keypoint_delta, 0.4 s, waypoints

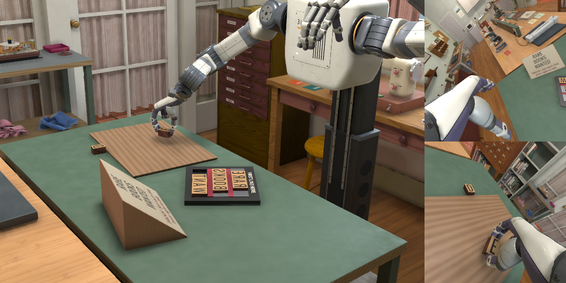R -161 682 1813, 0 100 0, -89 0 46, 40, tips 15 19 124, 24 74 126, 7 74 125, -10 40 61, -21 40 55. L 245 244 1220, 0 100 0, 80 0 60, 96, tips 15 12 123, 21 -106 124, 4 -106 125, -13 -107 122, -28 -104 102. Base. Camera 744, 0 37 93, 100 -1 0

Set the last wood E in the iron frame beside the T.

R507496485487500507512500492t500506499i500497499m500497499r500501499l500500500 L500500500 B500500500
